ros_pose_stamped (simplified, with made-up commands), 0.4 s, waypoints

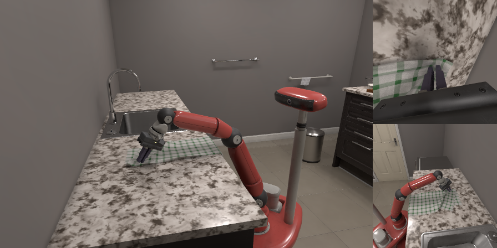R 483 -391 931, 40 -37 -84, 83 -24 51, 7. Camera 1134 317 1415, -77 -54 -33, -57 82 -3
pose: {position: {x: 0.4834, y: -0.3910, z: 0.9305}, orientation: {x: 0.785, y: 0.549, z: 0.060, w: 0.281}}
gripper: {position: 0.0070}

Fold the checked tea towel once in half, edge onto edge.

pose: {position: {x: 0.5067, y: -0.3757, z: 0.9260}, orientation: {x: 0.769, y: 0.565, z: 0.069, w: 0.289}}
gripper: {position: 0.0087}
